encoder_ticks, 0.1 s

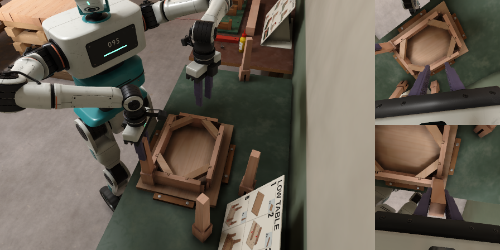R joints 115 31 -119 106 -72 70 35, 432 -129 977, 0 1 -100, 52 -86 -1, 32. L joints 111 30 -96 91 -72 95 -112, 474 127 1093, 0 0 -100, -12 99 0, 41. Torso joints 398. Base. Camera 989 -424 1765, -50 46 -73, 69 72 -3
3361,2396,692,3253,1230,2842,2451,32,3313,2386,957,3081,1230,3124,770,41,398,0,0,2048

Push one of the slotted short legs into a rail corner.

3360,2396,691,3254,1228,2840,2452,59,3313,2385,957,3079,1230,3125,769,41,398,0,0,2048
